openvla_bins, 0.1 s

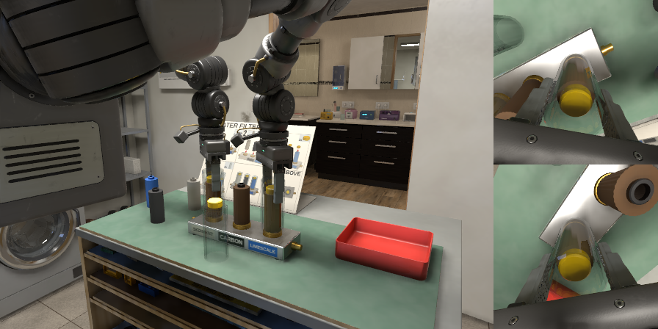R 62 70 795, 1 97 23, -31 -22 92, 56. L -90 50 887, 1 97 23, -31 -22 92, 56. Base. Camera 402, -1 -97 -23

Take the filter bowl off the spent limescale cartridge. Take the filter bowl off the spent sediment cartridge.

128 128 128 128 128 128 108 128 128 128 128 128 128 108 128 128 128
